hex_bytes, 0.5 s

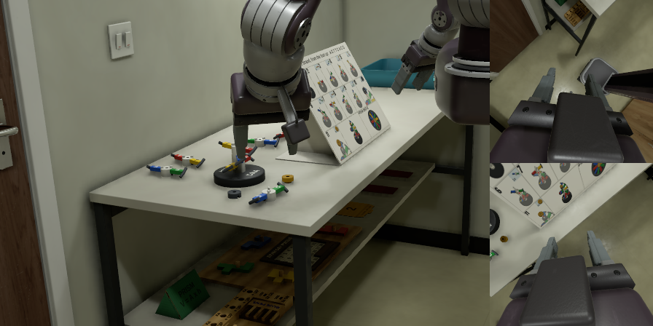R 391 345 1718, -30 80 51, 86 0 51, 60. L 15 253 911, -7 80 60, 99 0 11, 60. Base. Camera 1350, -2 29 96, 100 6 0

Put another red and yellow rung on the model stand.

7FE81A8118067FD8045D78168168028047FA8035D36EA08B79D
